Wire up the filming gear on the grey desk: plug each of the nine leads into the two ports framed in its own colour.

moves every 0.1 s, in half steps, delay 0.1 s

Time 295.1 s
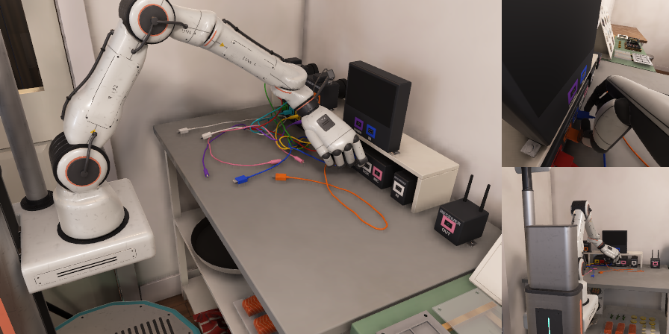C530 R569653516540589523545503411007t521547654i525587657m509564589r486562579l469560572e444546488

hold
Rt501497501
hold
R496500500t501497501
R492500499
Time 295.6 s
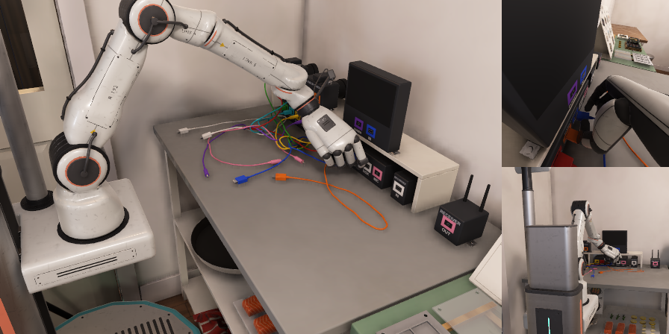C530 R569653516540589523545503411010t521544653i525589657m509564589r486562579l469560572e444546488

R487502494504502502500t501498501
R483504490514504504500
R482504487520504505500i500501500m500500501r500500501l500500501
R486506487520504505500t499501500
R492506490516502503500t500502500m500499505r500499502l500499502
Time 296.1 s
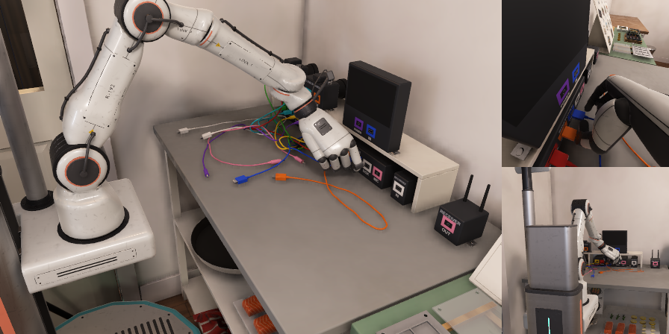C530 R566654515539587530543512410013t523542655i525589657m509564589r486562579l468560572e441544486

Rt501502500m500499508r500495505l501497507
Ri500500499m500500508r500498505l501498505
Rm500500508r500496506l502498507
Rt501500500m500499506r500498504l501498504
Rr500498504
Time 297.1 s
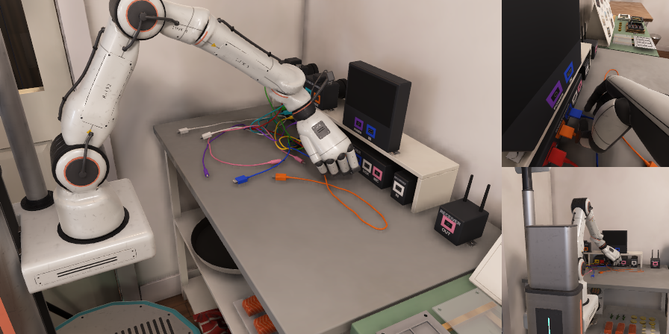C530 R564654515538585536541519411009t524543655i525586657m509562605r486557593l470555584e440543484

Ri500495500
R500500500i501495500
R500500500i501495500
R502502501i501495500
R504500502t500505499i500497498
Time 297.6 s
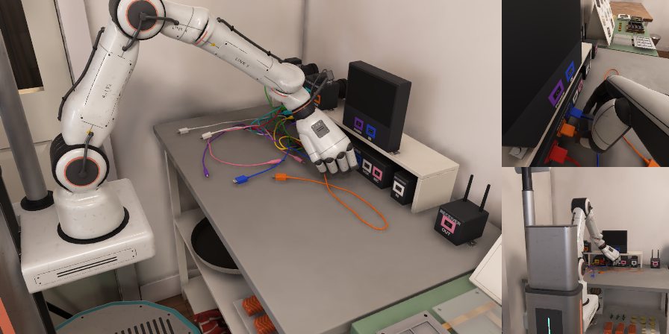C530 R564654516538586535541519411006t524544655i526580657m509562605r486557593l470555585e440543484

R507498503t500506499i500497498m500500498r500500498l500500498
R507498503t500507498i500497498m500500497
R509498504t501507498i501496499m500500497r500501497l500501497
R509498504t502508497i501495498m500500497r500501498
R509498504r500501498l501501498
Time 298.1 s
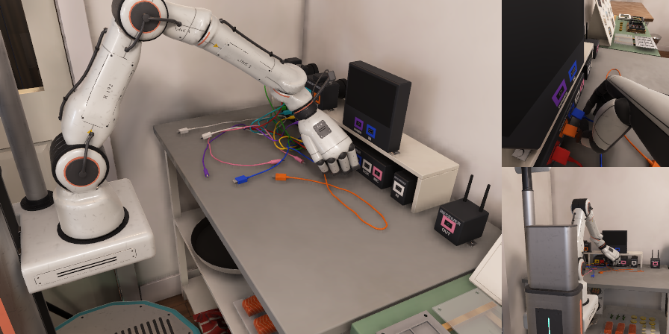C530 R565655517538586536542519411004t523545655i526578656m509562602r486557591l470556582e441544485

Rt503510496i501494497m500500498
R508498501
Rt503511496i501493497m500500499r499500499l500500499
hold
R506498501t503512495i501492496m500500499r500500498l500500499
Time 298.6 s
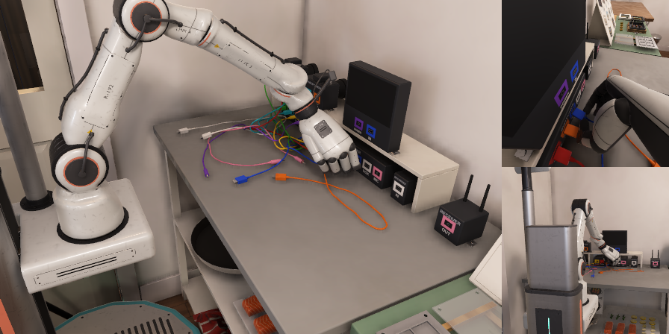C530 R566655517538585536542519411003t522545655i526578656m509562600r486558589l470557580e442544485

R505498498
R503500493t504513495i502490496m500500498l501500499
R506500492
R509500491t504514494i502490495
R511498494t504516493i502489494r499501499l500500499
R514498498
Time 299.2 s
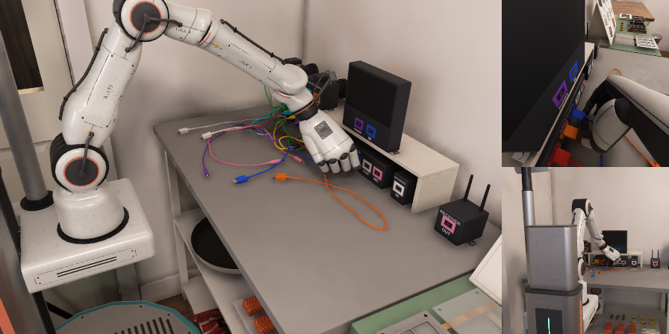C530 R566655516538585536542519411004t522544656i527577656m509562598r486558587l470557579e442544485

R516498498t505518493i502489494m500500499
R519498502500502500500
R521498503t506519492i503488493r500500499l501500499
R523498504
R524496504t507520492i502487493m500500499
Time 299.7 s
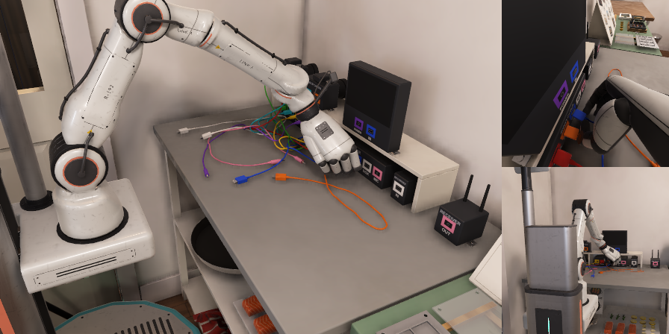C530 R567656516538585536541519411004t519544655i527576656m510562597r486558586l469557578e443545485

R526494505i500486492r500501499
R526494505
Rt509522492i503485492m500500499r500501499l500501499
hold
Rt510523491i503484491r500500499
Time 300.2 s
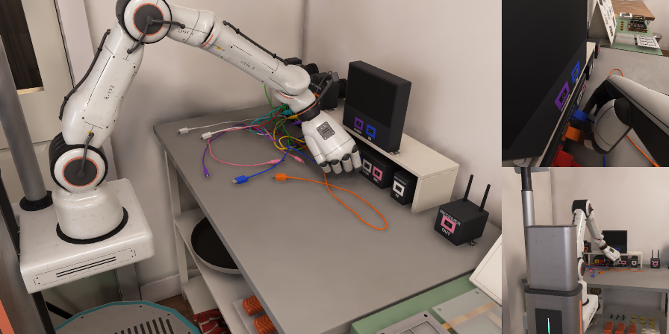C530 R567656517538585536541519411003t516544655i526576656m510562596r486559585l470557577e443545485

hold
Rt511522491i502482489m500501499r500500499l501500499
hold
Ri502481488m500500499
Rt513522491m500500499r500501499
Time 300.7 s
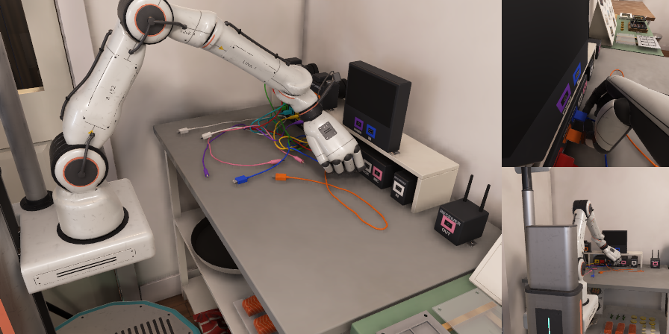C530 R569656516538585536541519411000t513548653i526577656m510563595r486559584l469558576e444545485

R509496504
R504494500t513523490i504480487l500500499
R503494497
R506492496t513525489i504478486m499500499r499500499
R510492498
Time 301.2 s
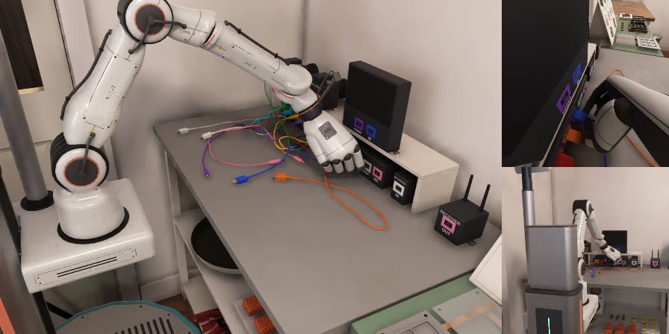C530 R568656516538585536541519411000t514548653i527577657m510563594r486560583l469558575e444545485

R513492501t513526488i504477485m500500499l501501499
R514492504
R515492505t513527488i504476484m500500499r500501499
R519494506
R521494507t514528487i505476483m500501499r500501499l500500499
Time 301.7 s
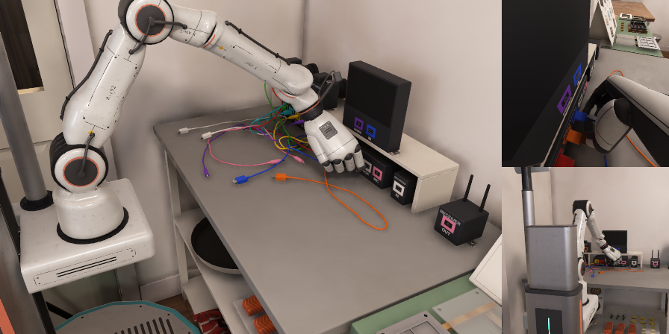C530 R569655516538586535541519411000t513548653i527576657m509563592r485560582l469559574e444546485

R523494508
R526494510t515529487i505475483m500500499r500500499
R526494510
Rt516530487i506474482m500500499r500500499
hold
Rt516530486i506473481r500501499
hold
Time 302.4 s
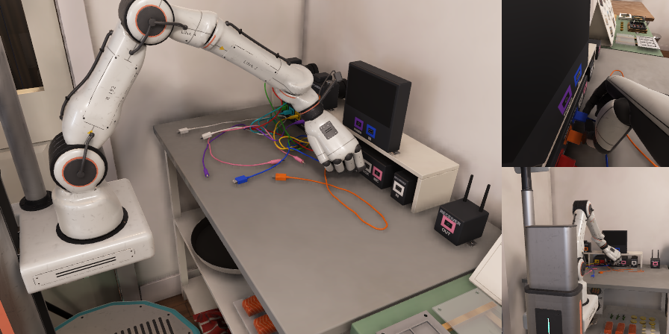C530 R569655516538585535541519411000t512549652i526576656m509564590r486561581l469558573e445546486

R521496507t516531485i506472480m500500499r500501499l500501499
R510496502
R503498499
R499498497
R497498497
hold
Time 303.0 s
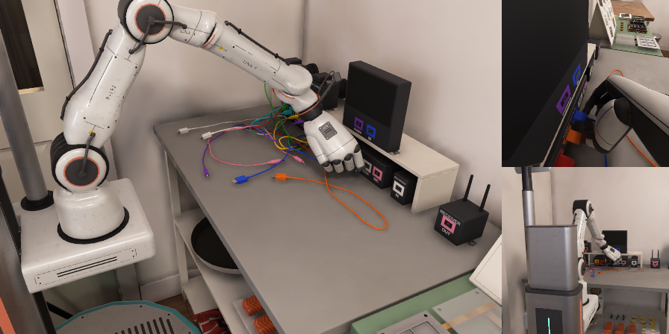C530 R569656516538585536541519411000t513549653i527576657m509564590r486561580l468559572e444545485

hold
Rt514532484
Rt513524489i504481486m500499503r500499502l501499502
Rt510507497i500500496m500498510r500497508l501498504
Rt511495501i498514499m499500511r500496511l501497510
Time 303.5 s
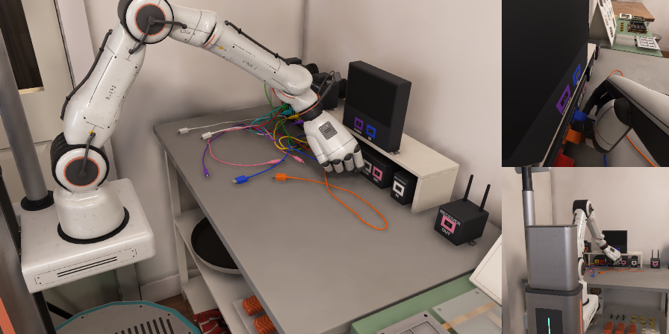C530 R569656516538586535541519411000t514548654i527576656m509563591r486561581l469559573e444545485

Rt508494501i498516500m499500510r500498506l501498506
Rt509492502i498516502m500500507r500500503
Rt509493501i499505501m500499505r500500503l500500502
Rt511495501
Rt511496501i500498500r500500503l500500502
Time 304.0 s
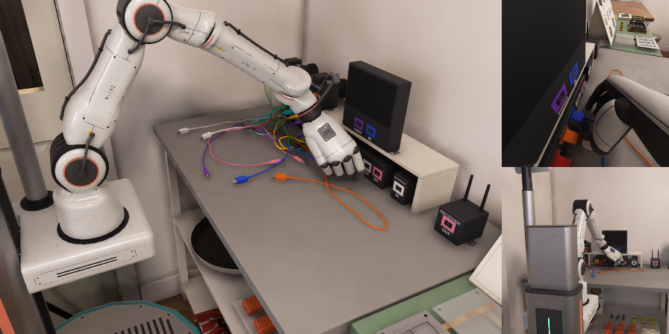C530 R568656515538586535541519411015t521540654i524593656m509561605r486558591l469556582e443545485

R503494503t510499501r500500502l501500502
R501494503t509500501
R496492500t509501501i500499500l501499501
R490488498t508501501l500499501
R487480494497502501500t505502501
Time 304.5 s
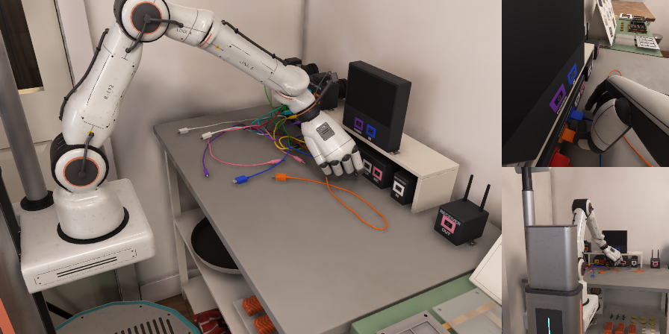C530 R567655515538585536542519411016t529539655i524592656m509561605r486557594l470556584e442544484

R481474489495498502500t500503500
R477474483491490505500t494502500
R478486477486482507500t493501499
R490512484477472507500
R499532502473462505500
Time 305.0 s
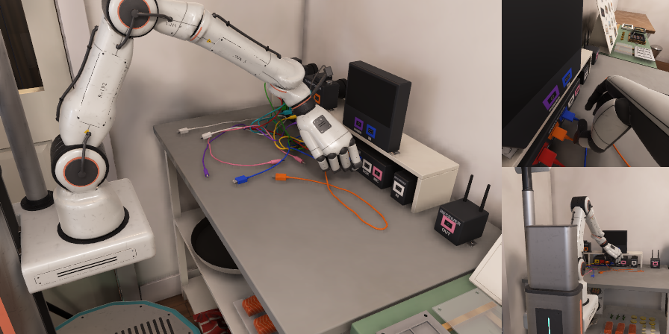C530 R562651511532589531550512414013t526542655i524592657m509561605r486557594l469555585e437541482

R494536528473458506500
R481520542474458504500
R473478531472460505500
R470440508470462504500
R471438500470458504500
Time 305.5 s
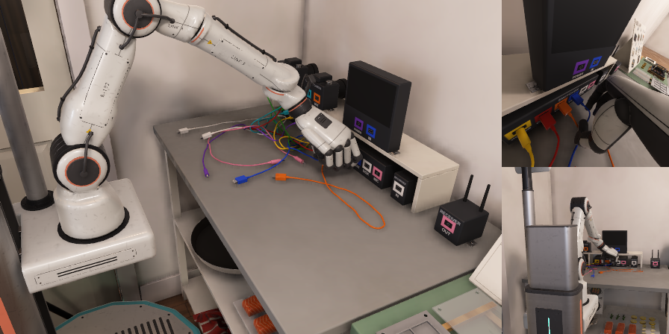C530 R557654516517597515579496438014t525542654i524593657m509561605r486557594l469555585e438542484

R472464505472456505500
R472500509473458507500
R466520511471458506500
R476514515472458503500
R489496519476456500500
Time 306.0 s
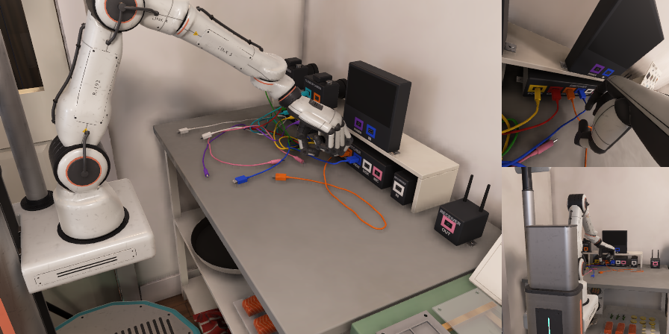C530 R549650517510599492597488478013t525542654i524592657m509561605r486557594l469555585e430538482

R490478517477456498500
R482470511476456496500
R478468510474458495500
R477474512471458496500
R476486515470458498500
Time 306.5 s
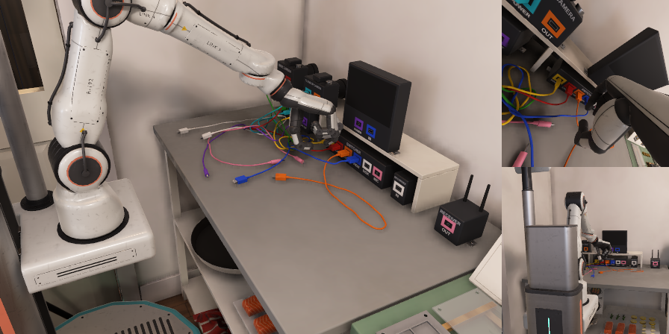C530 R546644521520594474596485522013t525542654i524592657m509561605r486557594l469555585e424536480

R473500516471460500500
R472522518474462504500
R472542523477466507500
R478552519486478507500
R487548514496492505500
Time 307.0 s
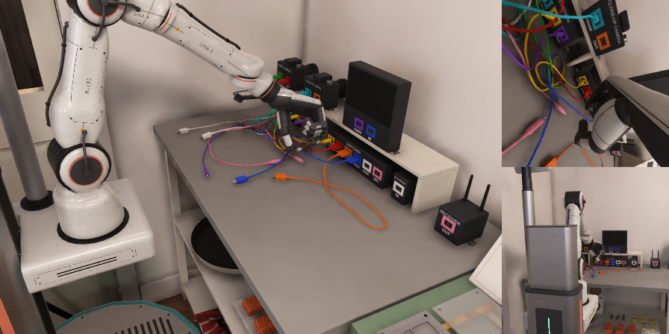C530 R539649526530586460582498557013t525542654i524592657m509561605r486557594l469555585e422535480

R493528506
R497510501
R499498497502500501500
hold
hold
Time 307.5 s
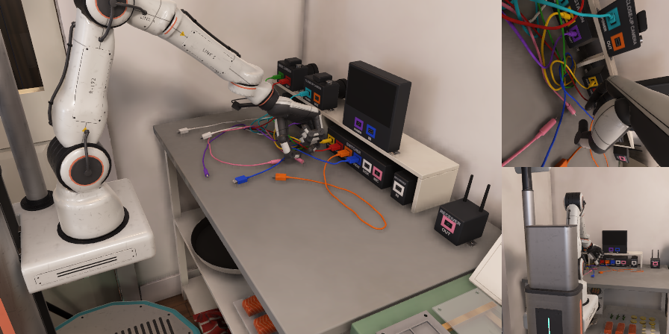C530 R538654527529587459581500559013t525542654i524592657m509561605r486557594l469555585e424536482

hold
hold
hold
R498496499
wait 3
R493508506503500503500t500504500i501495500
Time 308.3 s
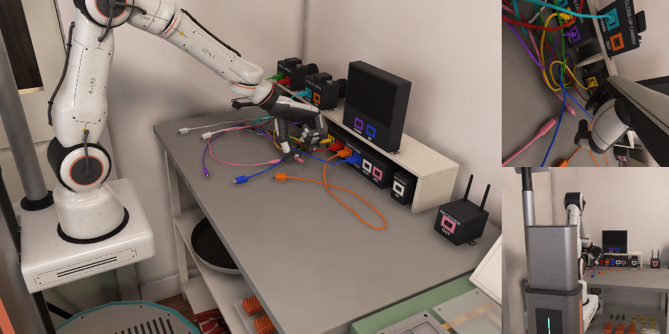C530 R538654527529587460581500558013t525542654i524592657m509561605r486557594l469555585e424536482

R487518514508502506500
R486524516508502506500
R488524512505502502500t500502499i500497498m500500499r500500499l501500499
R492522507504502502500t500509496i501491495m500500496r500500496l501501497
R497518503t500501500i500499500m500501500r500499500l501500500
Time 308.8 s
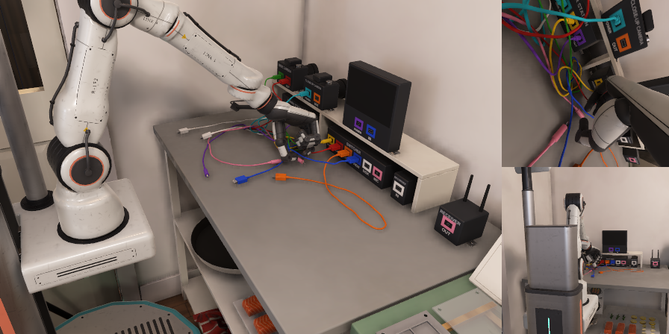C530 R535659531526590464582500557006t525546654i525587656m509561605r486557594l470555584e426537484

R498514499t500503499i501494499m500501499r500500499l500500499
R499510497t499496503i499504503m500501503r500500502l500500502
R499506497i499503502m500500502
Ri499506503
Rt500497501
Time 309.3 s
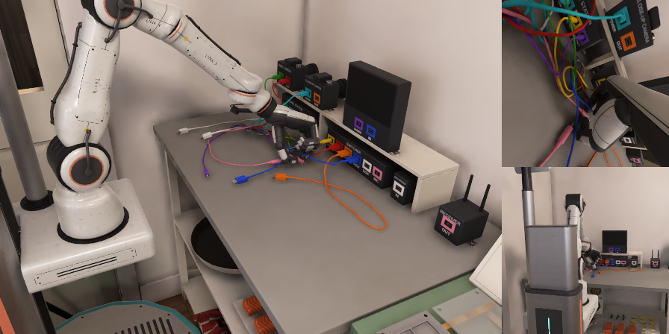C530 R535662531525590464582499557002t524549654i526584655m509562605r486557594l470556584e427538485

Ri499505502
Rt501497501i499505502
Ri499506503
Rt501505501i500498502
Ri500497501
Ri500496501
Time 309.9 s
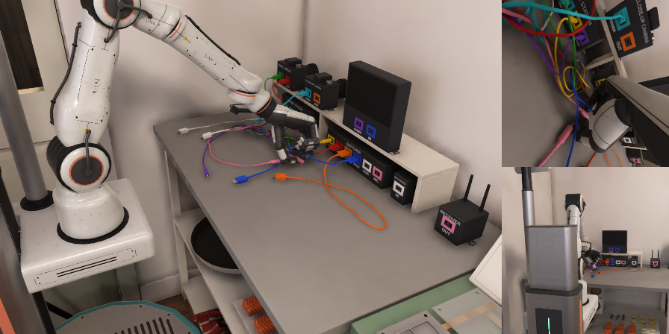C530 R535662531526590465582499557005t524547654i525585656m509562606r486557594l470556585e427538485

Rt500504500i500495500
hold
Rt500503500i501495500
Rt500500499i500498499
Rt501505497i501494497m500500497r500500497l500500498
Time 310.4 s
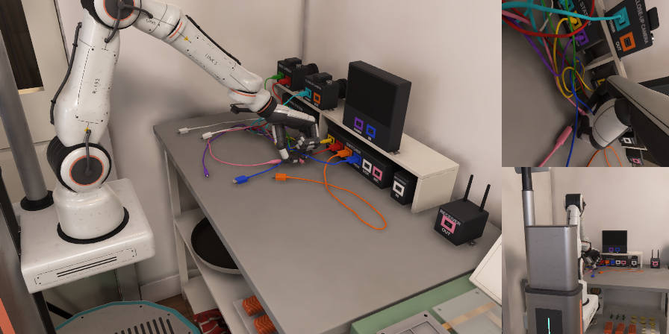C530 R535662531526590465582499557000t524553655i526581657m509562605r486557594l470556585e427538485

Rt501510495i502490495m500499495r500500496l501500496
Rt501511495i502488495r500500496
R497502497m500500495r500500496l501501496
R497494497m500500495r500500496l501501496
R497486497t502512494r500500496
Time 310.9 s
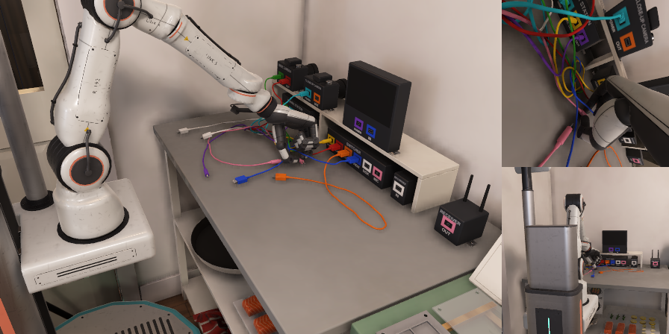C530 R535662531525590465582499557000t524553655i526581656m509561600r486557589l470556580e427538485

R499476497t502511495i502489495m500500496r500501496l500501497
R499468497t501507496i501493496m500500496r499501496l500501497
R499462497t501506497i501494497m500500496r499501496l500501497
R499468497m500500496r499501496l500501497
R499482497m500501497
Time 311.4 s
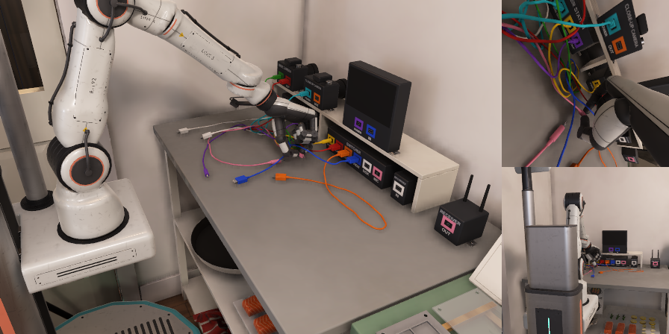C530 R535655531525590464582500557000t524553655i526580657m509561593r486558583l470558575e424536482

Rt501504499i501496499m500502498r500502498l500501498
Rt501504499i501496499m500502499r500502499l500501499
Rt500501502i500498502m499500515r500498513l501497512
R498500499t499492502i498509502m500499511r500498510l501497509
R498504499t499486503i497517501
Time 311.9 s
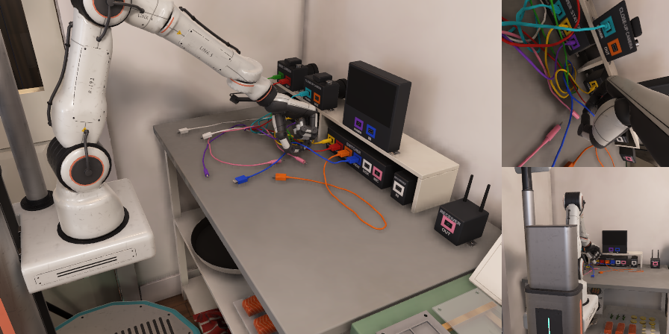C530 R535653531525590464582500557000t525558654i527576656m509562593r486559582l469558575e423536482

R501508498t499481502i496524499m500500503r500500503l500500503
R504508500t500485499i497522498m500500503r500500503
R508508501i499512499r500500503
R509506504i500499500m500500503
R509504504i501494501r500500501
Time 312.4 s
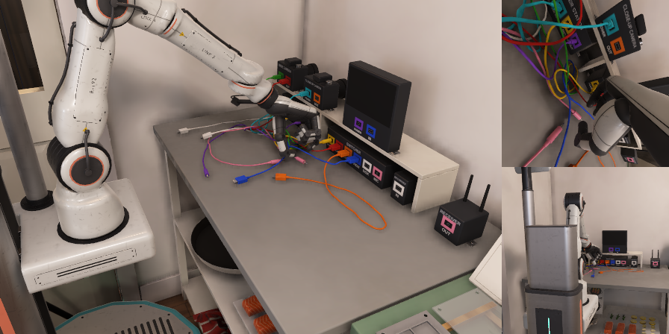C530 R536656531525590464582500557023t524538655i523604656m509562604r486557593l469556584e425537483

R507502503i501494501
R506500501
R504500500i500498500
hold
R500498500
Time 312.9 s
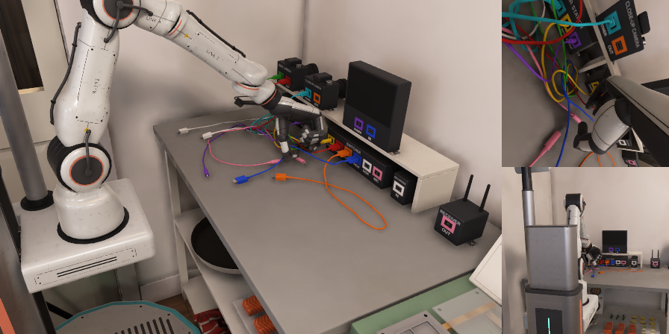C530 R538657532525590464582500557021t524536654i524596657m509562606r486557594l469556584e427538484

R500494500
R501490498
R499482497
R497472497
R496472498
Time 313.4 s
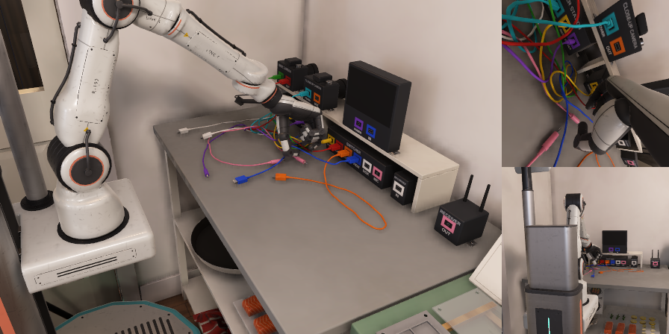C530 R539655532525590464582500557021t524537654i524596656m509561606r486557594l469556584e426537484

hold
hold
hold
R499498497
R500498491498498499500t500504500i500495500
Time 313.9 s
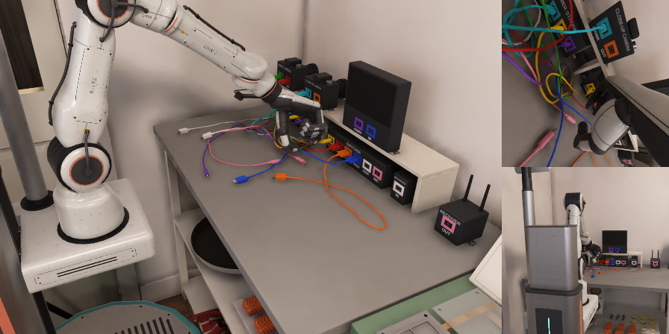C530 R538651533525590464582500557021t524537654i524596656m509561606r486557594l469556584e425537483

R500500480494496495500t500510500
R502504472491498491500i501495500
R503510473494498495500t500502500i501495500
R502514481496498498500t500499500i501495500
Rt500499500
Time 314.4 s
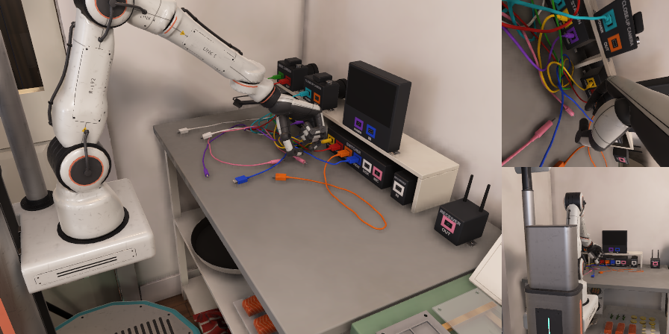C530 R539653527529587460581500559009t524544654i525589657m509561606r486557594l469556584e424536482

Rt500502500i500498500
Rt500499500
R499498497t500503499i500495498m500500498r500500498l501500499
R498498495t500504500i500498500m500501500r500500501l501500500
R496498489t500503499i500498499m500500499r500500499
R494500489t500500501i500501501m500500501r500500501
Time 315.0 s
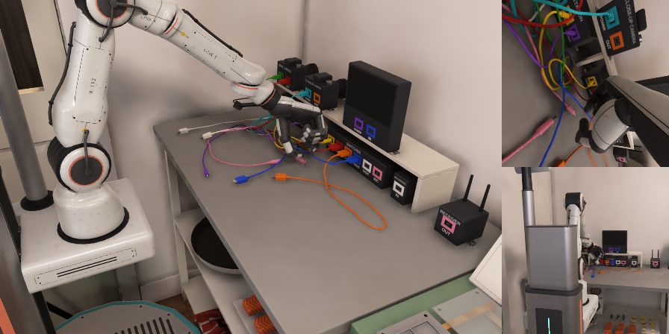C530 R539654526530587460581500559005t524546654i525584656m509561605r486557593l470556584e425536482

R496502489t501500500i500498500
R499508493502500501500t501505499i501494498m500500497r500500497l500500498
R503514499506498505500t500501500i500499500m499500500r499500500l500500501
R505520504508498506500i500502501r500500501
R506520505507498503500
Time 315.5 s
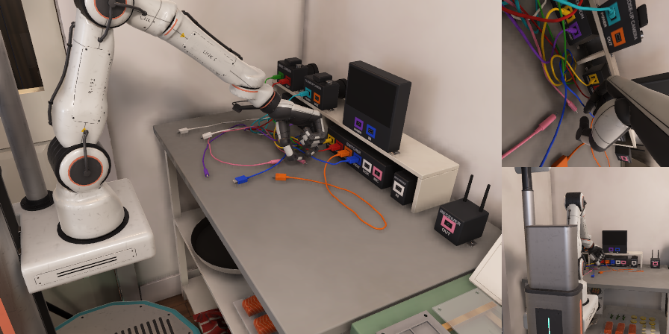C530 R539656525528588461580500559000t525550653i526581655m509561603r486557592l470556583e425536481

R503520503505498502500
R502518501
R496514505i499501500
R487506514
R480500524
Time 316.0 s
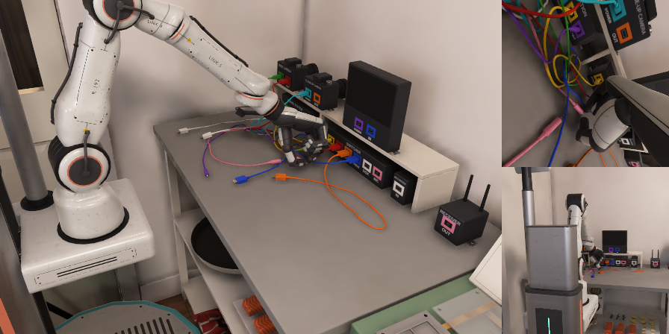C530 R540661527527590465580500560003t524548654i526585657m508561605r486557594l470556585e428538483

R477500527
R482502520
R492506507
R499508497
Rt500501500
